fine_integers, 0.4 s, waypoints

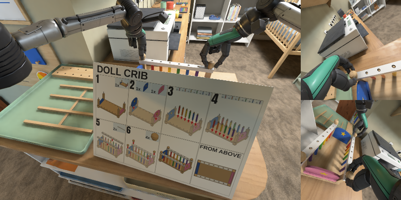R 693 -113 155, -2 1 -100, 31 95 0, 20, tips 14 29 124, 24 63 125, 6 66 125, -10 43 56, -22 42 51. L 726 176 158, 1 0 -100, -98 -18 -1, 19, tips 16 -29 124, 24 -64 125, 6 -62 124, -10 -40 61, -21 -40 56. Base. Head 11 34. Camera 171 18 454, 68 16 -71, 19 -98 -4
69277,-11300,15525,-4918,-30857,-63,2042,1426,2877,12401,2403,6279,12514,604,6559,12512,-1010,4287,5575,-2177,4162,5061,72630,17648,15839,-24118,20017,-199,1915,1556,-2906,12415,2436,-6411,12527,551,-6232,12425,-969,-4005,6097,-2087,-3998,5551,0,0,0,1992,5994

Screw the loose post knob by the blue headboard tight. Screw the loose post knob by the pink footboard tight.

69279,-11309,15491,-4919,-30857,-54,523,1525,3985,12099,2283,5746,12321,602,5967,12309,-1022,4311,5539,-2119,4120,5098,72496,17411,15886,-24109,20037,-192,434,1763,-5623,11364,2139,-4937,12024,582,-5212,11992,-966,-4052,5755,-2101,-4055,5209,9,-7,0,1986,5991
